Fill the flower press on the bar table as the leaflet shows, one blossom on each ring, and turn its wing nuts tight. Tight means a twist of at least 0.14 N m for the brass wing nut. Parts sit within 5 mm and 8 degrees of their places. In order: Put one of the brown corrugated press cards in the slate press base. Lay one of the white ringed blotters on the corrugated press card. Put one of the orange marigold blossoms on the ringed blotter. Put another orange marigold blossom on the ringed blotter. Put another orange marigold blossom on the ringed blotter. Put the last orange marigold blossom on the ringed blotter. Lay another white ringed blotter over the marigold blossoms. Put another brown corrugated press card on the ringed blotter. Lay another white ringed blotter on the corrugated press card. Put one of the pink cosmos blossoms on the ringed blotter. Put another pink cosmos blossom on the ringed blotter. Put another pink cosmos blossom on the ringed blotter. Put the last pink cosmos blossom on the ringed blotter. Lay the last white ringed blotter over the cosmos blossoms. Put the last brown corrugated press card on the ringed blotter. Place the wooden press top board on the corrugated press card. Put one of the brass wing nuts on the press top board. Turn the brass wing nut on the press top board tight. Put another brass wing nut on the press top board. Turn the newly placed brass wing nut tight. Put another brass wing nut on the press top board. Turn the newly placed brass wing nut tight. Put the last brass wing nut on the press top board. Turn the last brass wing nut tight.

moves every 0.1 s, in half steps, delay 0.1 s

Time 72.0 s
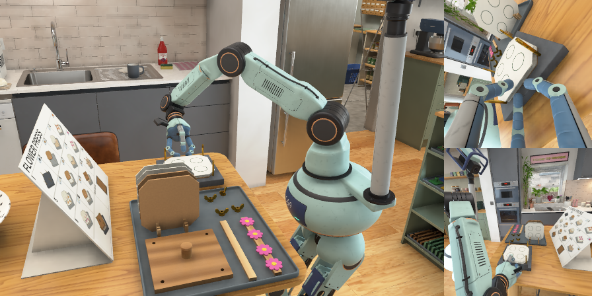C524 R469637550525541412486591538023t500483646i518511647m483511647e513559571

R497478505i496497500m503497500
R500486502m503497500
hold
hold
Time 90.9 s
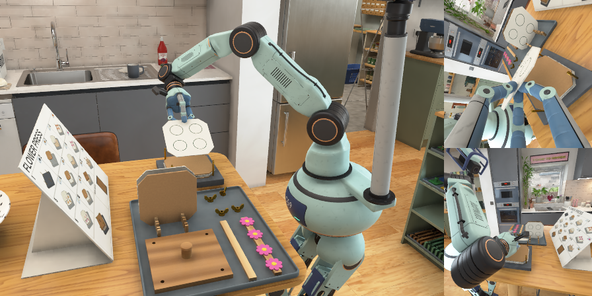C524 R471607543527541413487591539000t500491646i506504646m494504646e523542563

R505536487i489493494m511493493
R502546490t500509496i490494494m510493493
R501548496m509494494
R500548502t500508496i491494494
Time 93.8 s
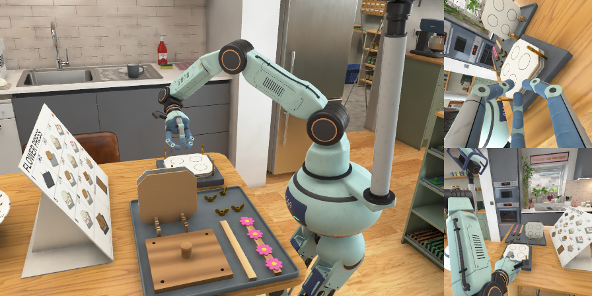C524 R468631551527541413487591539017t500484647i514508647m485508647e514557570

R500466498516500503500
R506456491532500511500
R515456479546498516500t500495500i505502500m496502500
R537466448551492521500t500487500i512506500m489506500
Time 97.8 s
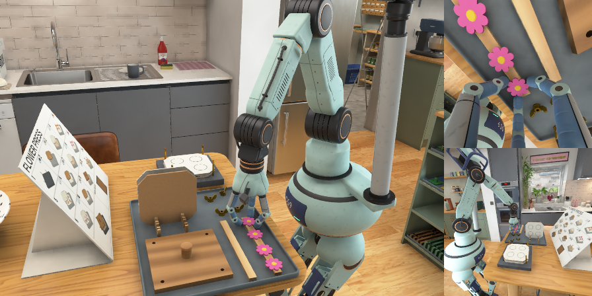C524 R522643457500600500427501569036t500473647i523513648m478513648e558519508

Rt500510496i488493494m513493494
Rm512493495
Ri489493495
Rm511493495
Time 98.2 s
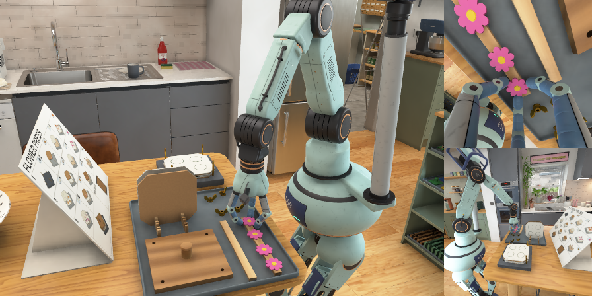C524 R522643457500600500427501569034t500474647i521513646m479512647e558519508

R500496500
R500480500
R497462505
R480448527
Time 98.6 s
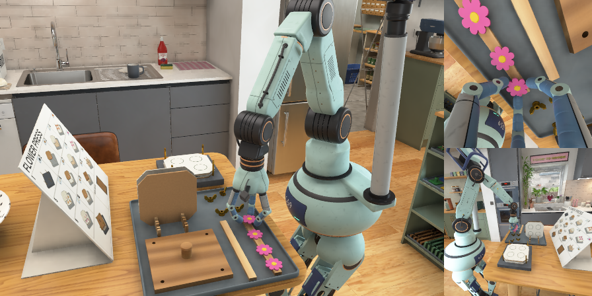C524 R522640457500600500427500569034t500474647i521513646m479512647e559519509

R461444551
R444446574i490492495
R433452586
R428462593
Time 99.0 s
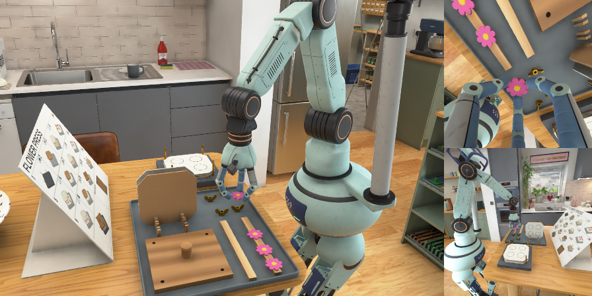C524 R510627472500600499427501569034t500473647i521512646m479512647e563514521

R424472599
R424484603
R424494601
R422500602
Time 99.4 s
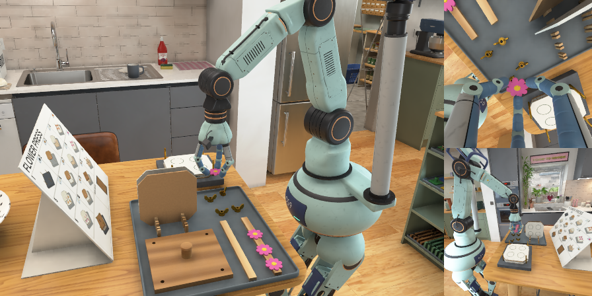C524 R496622491501600499427501569034t500473647i521512646m479512647e562514525

R422502600
R422502602
R421502604
R430502592
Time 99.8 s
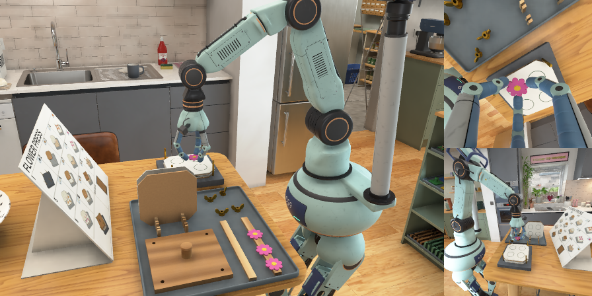C524 R477622517501600499427501569034t500473647i521512646m479512647e552517529

R439502579i491492496m510493495
R453502562
R466502544
R483502523
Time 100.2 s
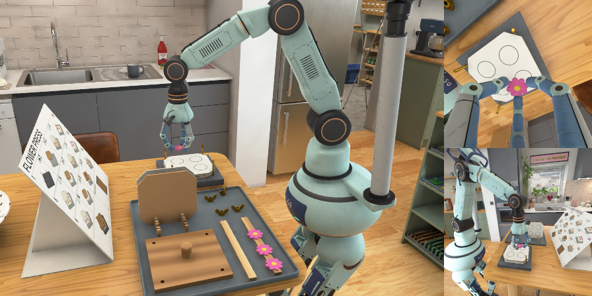C524 R467622530501600499427501569034t500473647i522511646m480512646e545520532

R494500507
hold
hold
hold
R498518502
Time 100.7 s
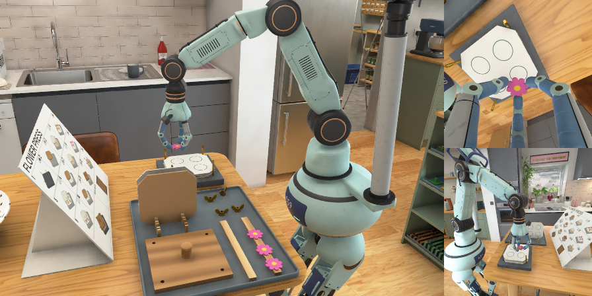C524 R466623532500600500427500569034t500473647i522511647m480512646e544521533

R496536501t500510496m509493496
R496542501
R498534500500500502500
R500528500
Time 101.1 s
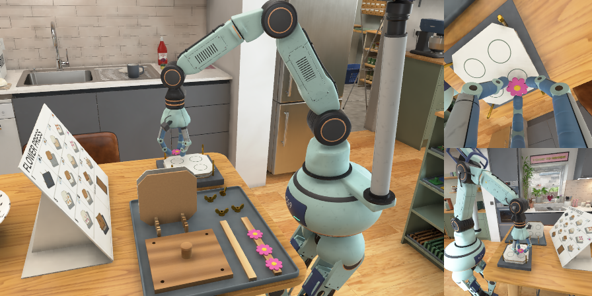C524 R465629532500600500427500569034t500473647i522511647m480512646e540523533

R500522500t500508497i492495497m507495497
R500512500t500503499i497498499m502498499
R500504500t500499500i501500500m499501500
Rt500497500i503501500m497502500
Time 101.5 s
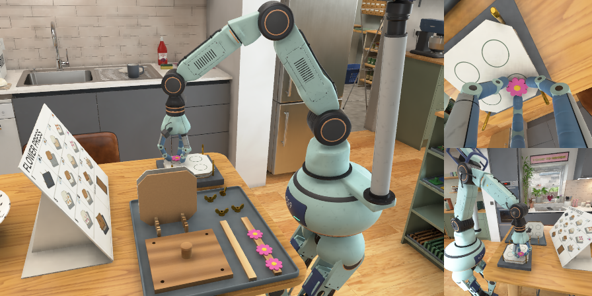C524 R465634532500600500427500569034t500473647i522512647m479512646e539524533

Rt500496500i504502500m496502500
hold
Rt500499500i503502500m496502500
R500498500t500498500i504503500m496503500
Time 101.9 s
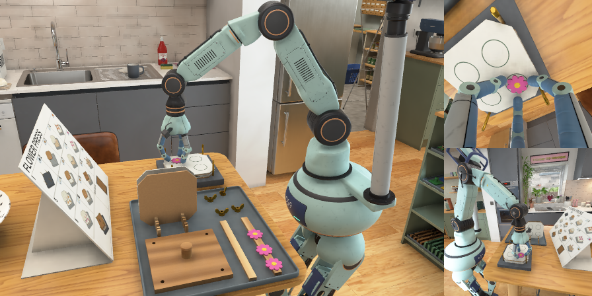C524 R465634532500600500427500569043t500469647i526514647m475514647e539524533

R503482495
R509464488i502502500
R525454468
R543458448
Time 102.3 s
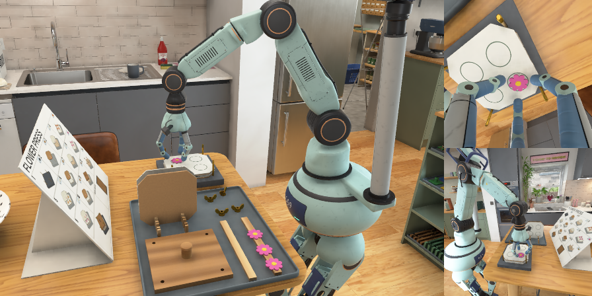C524 R466630531499600500427499569049t500467647i529516647m472516647e541522533

R562474427
R574492411
R581500402
R581500402
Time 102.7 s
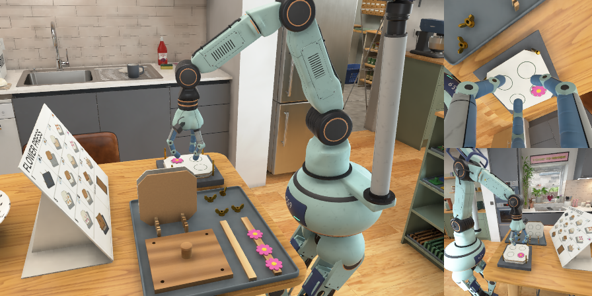C524 R481624513499600500427499569050t500467647i529516647m472517647e555516528

R580500400
R576500399
R570500396
R567502391498500498500
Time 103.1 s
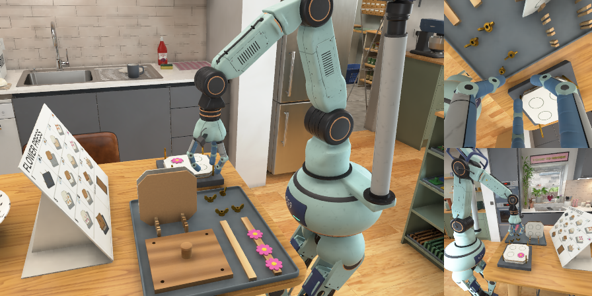C524 R498624491499600501427499569050t500467647i529516647m472517647e563514525

R560504386
R557506383
R556516385
R557528391
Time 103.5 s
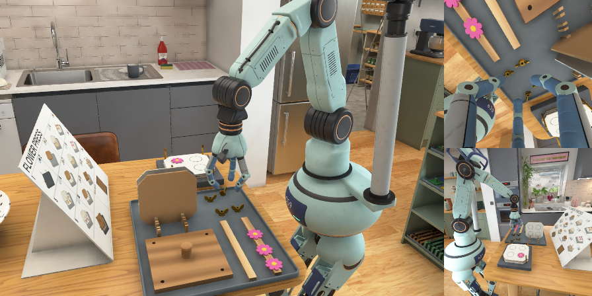C524 R511624466499600501427499569050t500467647i529516647m472517647e562515517

R555534403
R549534420
R539530439
R527524459
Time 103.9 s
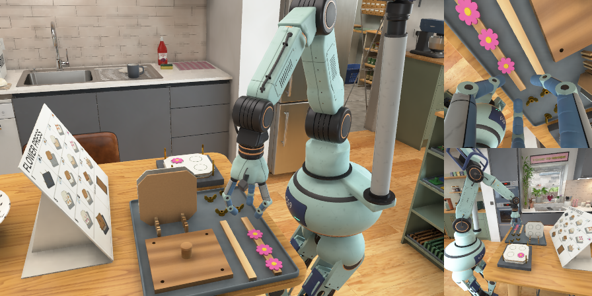C524 R521631448500600501427499569050t500467647i529516647m472517647e560518508

R513514478
hold
R500500500500498500500
hold
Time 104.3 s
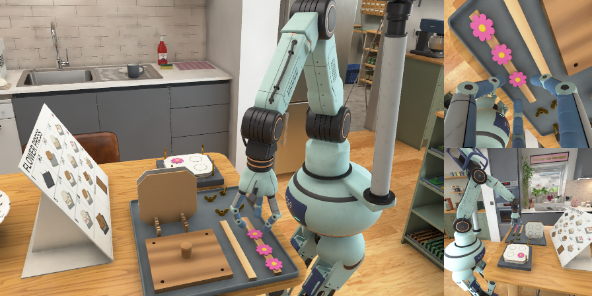C524 R525634442500600500427500568050t500467647i529516647m472517647e560520504

R500500500500500500500
hold
hold
R502512500t500498500i501501500m498501500
R504526501
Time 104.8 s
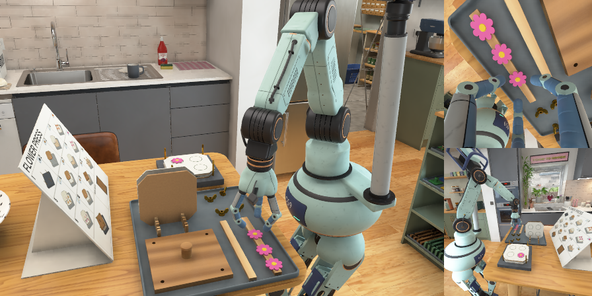C524 R525634442500600500427500568050t500467647i529516647m472517647e560520504

R504528499t500499500
R502524500
R500524500
R500522500t500505500i495497500m504497500
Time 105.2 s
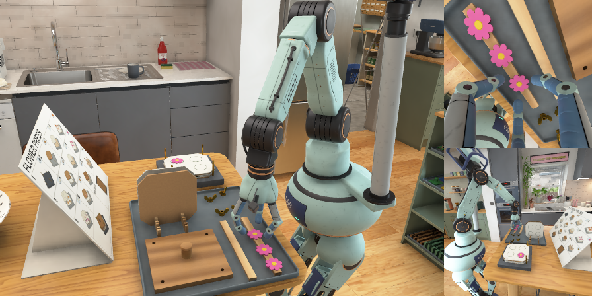C524 R525640443500600500427500568053t500466647i530517647m470518647e558522501

R502514500
R504506501t500505500m504497500
Rt500505500i495497500m505498500
R502500500t500505500i495497500m505498500
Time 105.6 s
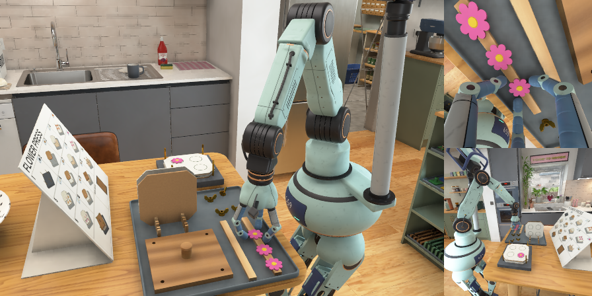C524 R526643443500600500427500568043t500471647i525514647m474515647e558523500

R502500500t500505500i495497500m505498500
Rt500505500i495497500m504497500
Rt500501499i498499499m501499499
Rt500504498i493496497m506496497
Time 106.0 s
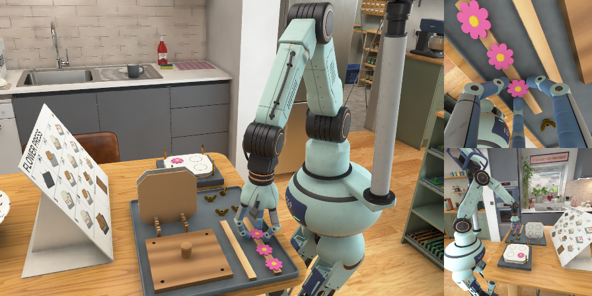C524 R526643443500600500427500568035t500475647i522513647m477514647e558523500

Rt500507497i489494495m510494496
Rt500509496i488493494m512494495
Rt500509497
Ri489494495
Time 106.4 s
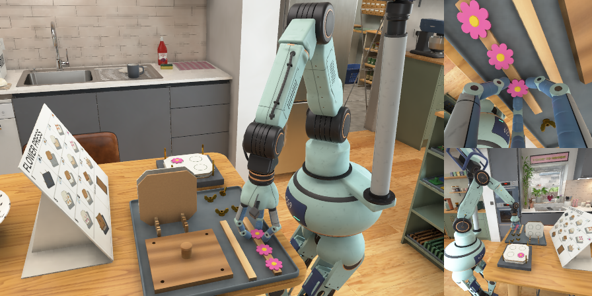C524 R526643443500600500427500568033t500476646i520512646m478513646e558523500

R500498500
R500480502
R499460506
R488450530500496498500
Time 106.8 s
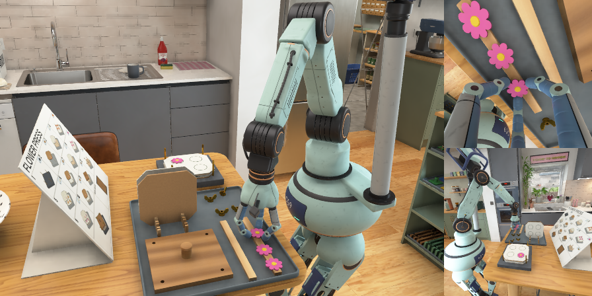C524 R526640443500600500427500568033t500476646i520512646m478513646e559521502

R472446557500492498500
R463446582500488500500
R459450598500486500500
R461460608502486500500i492495496m508494496
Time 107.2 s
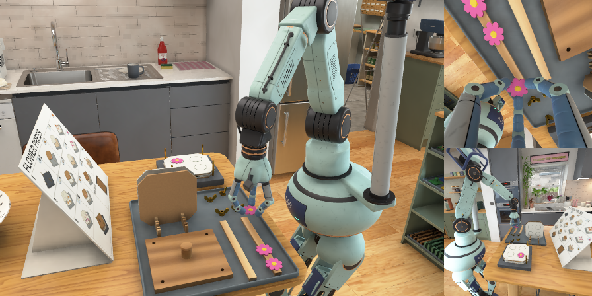C524 R520628457500600499422501563030t500477646i519511646m480513646e564515517

R464472615502486500500
R467484620502486500500
R471494621502486500500
R467498622502484500500
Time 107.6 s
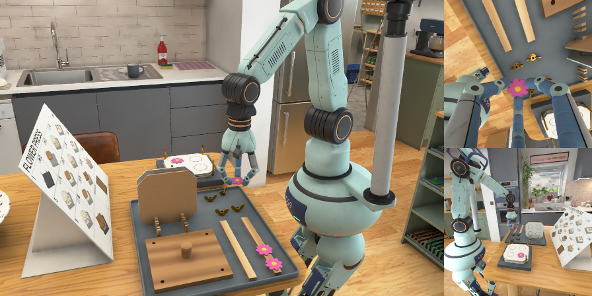C524 R512622483500600499416501554032t500476646i520512646m479513646e571511528

R460500616502484500500
R449502616502484500500
R442502611502486500500
R433500607504486501500
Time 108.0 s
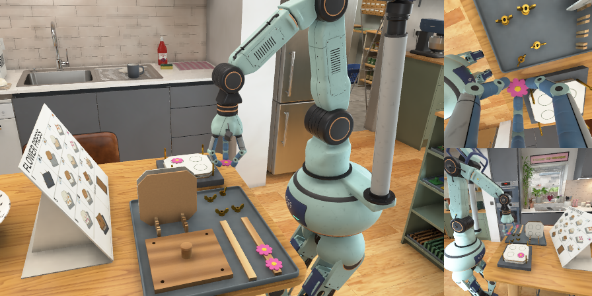C524 R505622506500600498411501545033t500475647i520512646m479513646e572511531

R428502603504486501500
R426502591502486500500
R431502576502488500500i490492496
R446502556502490500500
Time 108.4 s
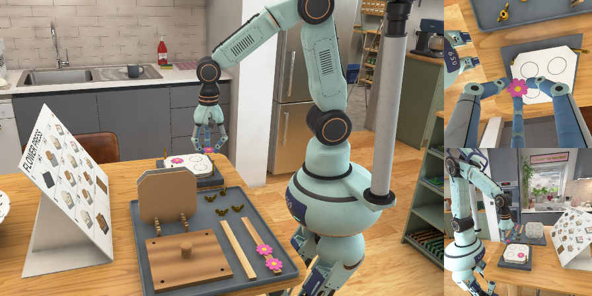C524 R490622528500600499407501535033t500475647i520512646m479513646e563513533

R460502537502494500500
R478500520
hold
R500500500502498502500
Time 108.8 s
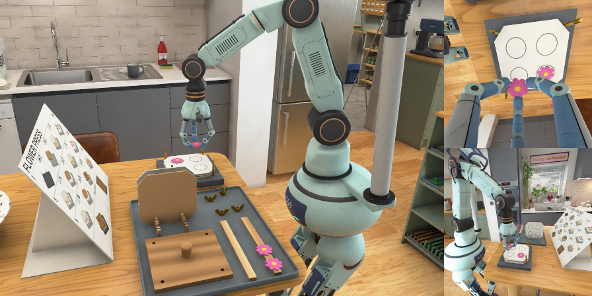C524 R481622537501600499405501531033t500475647i521512646m479513646e555515534

hold
hold
R496520499
R494538501502500500500
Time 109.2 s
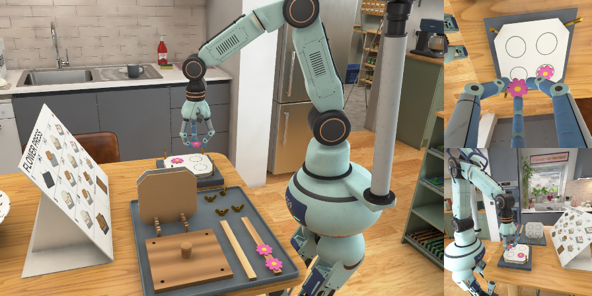C524 R481623537500600500405500530033t500475647i521512646m479513646e555516534

R496542501t500509496m508493497
R500536500
R500528500
R500522500t500507498i493494497m507496498
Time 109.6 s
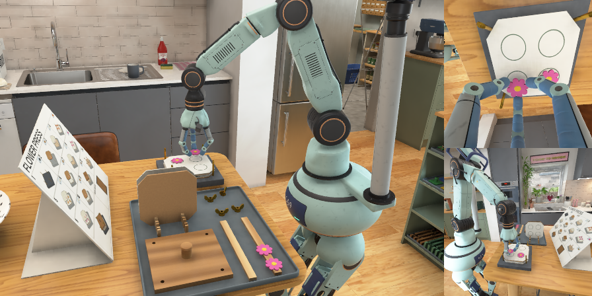C524 R480631537500600501405500530033t500475646i520512646m478512646e551517534

R500514500t500503499i498498499m502499499
Rt500499500i501501500m499501500
Rt500497500i503502500m497502500
Rt500495500i504502500m496502500
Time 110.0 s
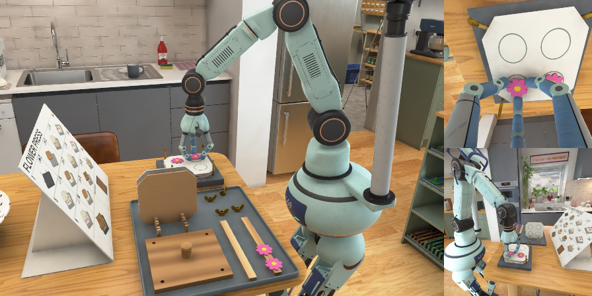C524 R480634537500600501405500530036t500474647i522513647m477513646e549518534

hold
Ri504502500m498501500
Rm499501500
hold
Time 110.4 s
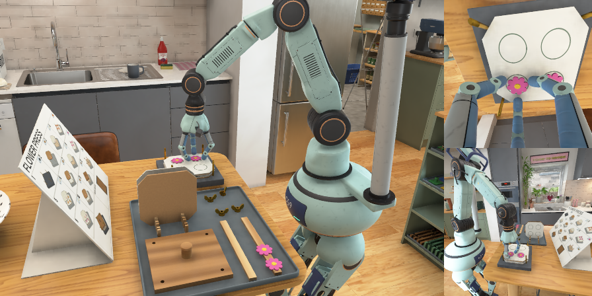C524 R480634537500600501405500530044t500469647i526515647m474515646e549518534

hold
R503480495500502500500t500496500i503502500m496502500
R509460486500506500500i503502500
R528454465500508500500
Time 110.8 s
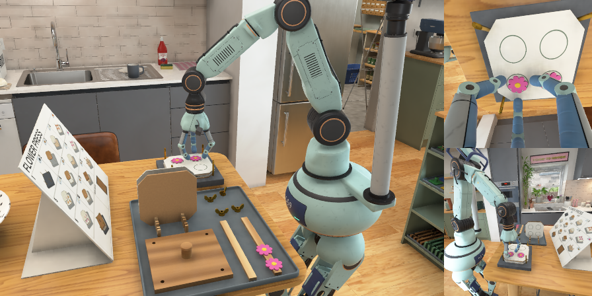C524 R481629535500600501405499532050t500467647i528516647m472516646e552517534

R547460442500510500500
R567474422500510500500
R582492411498512498500
R586500410498512498500
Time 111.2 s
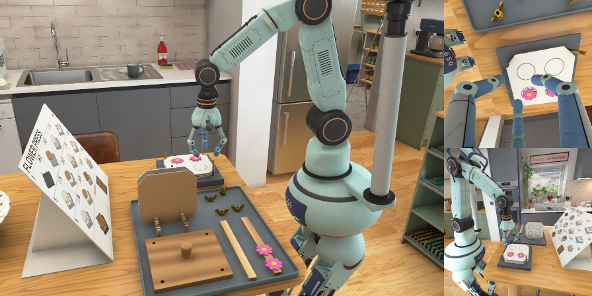C524 R492624522499600501408499538053t500465647i530517647m470517646e563513532

R585500407500512500500
R581502402498512500500
R577502395498512498500
R566502389498512498500
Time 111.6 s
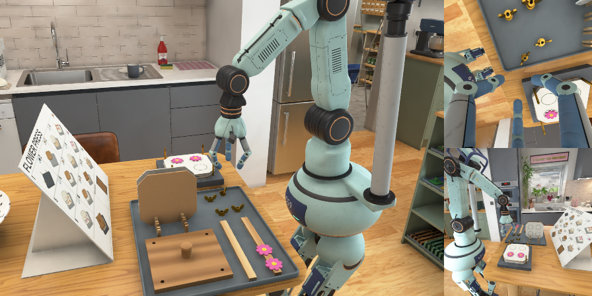C524 R511624501499600501412498547053t500465647i530517647m470517646e573510532

R552502384498512498500
R537502379498514498500
R524502372498514500500
R511504369496512499500
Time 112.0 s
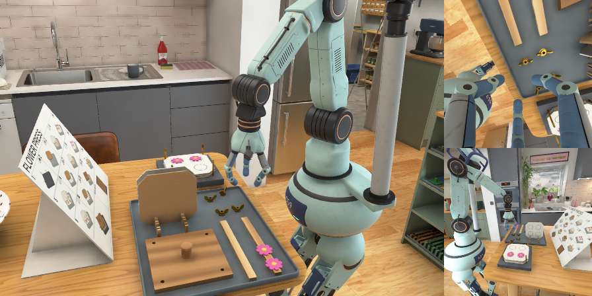C524 R521624472499600502417498556053t500465647i530517647m470517646e569512524

R502508370496512497500
R506520371498512500500
R516530375498512500500
R525536389498512500500
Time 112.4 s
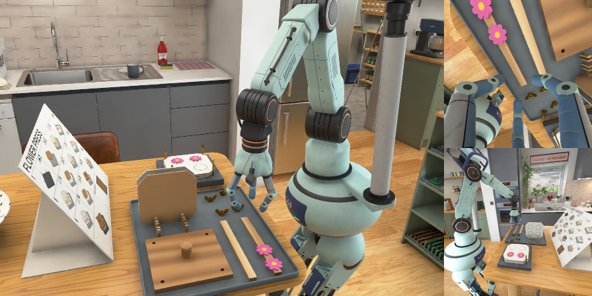C524 R522626447500600502422499563053t500465647i530517647m470517646e563517511

R529536408498510500500
R526532432498506500500
R518524453498504502500
R509514475
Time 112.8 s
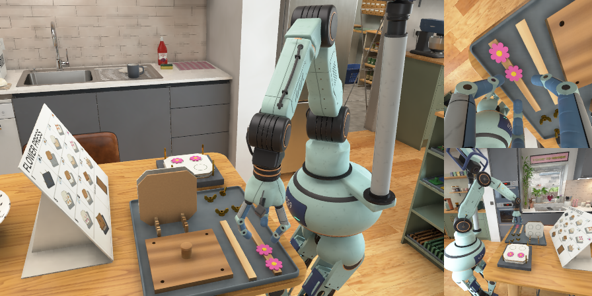C524 R528634428500600502427499568053t500465647i530517647m470517646e559525494

R504504493498502500500
R500500500
hold
hold
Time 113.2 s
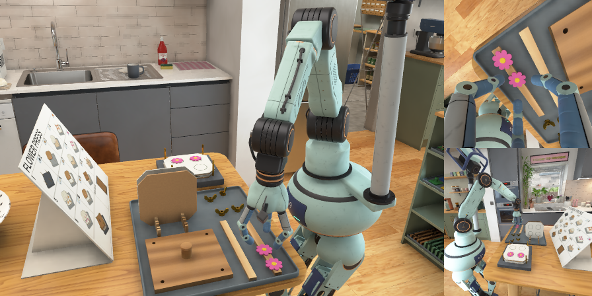C524 R529634427500600501427499569053t500465647i530517647m470517646e559525494

R504512503
R507522506498498500500
R507524506
R504522503
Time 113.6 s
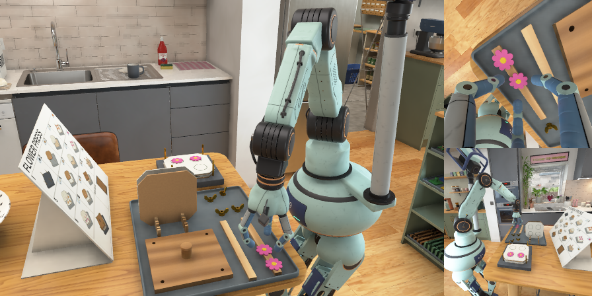C524 R530637428500600500427500568053t500465647i530517647m470517646e559525494

R502522500
R500522500t500505500i496497500m504498500
R500516500
R502506500t500505500i495497500m504498500
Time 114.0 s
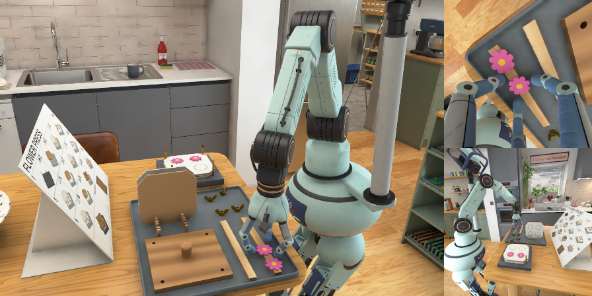C524 R530642428500600500427500568049t500468647i528516647m471516646e558527492

R504500501t500505500i495498500m504498500
R504500499t500505500i495498500m504498500
Rt500505500i495497500m504498500
Rt500505500i496497500m504498500
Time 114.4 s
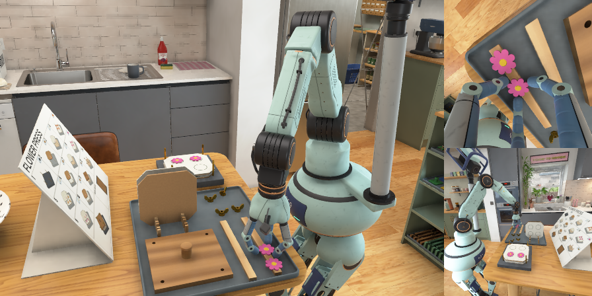C524 R531643428500600500427500568037t500474647i523513647m476514646e558527491

Rt500505500i498499500m504498500
Rt500503499i496498498m504498499
Rt500506497i491495496m508495496
Rt500508496i488492494m511493495
Ri489493495
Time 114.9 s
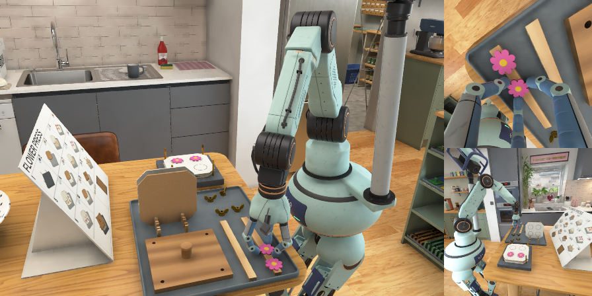C524 R531643428500600500427500568033t500476647i521513647m478513646e558527491

hold
R502496500
R500480502
R496460507
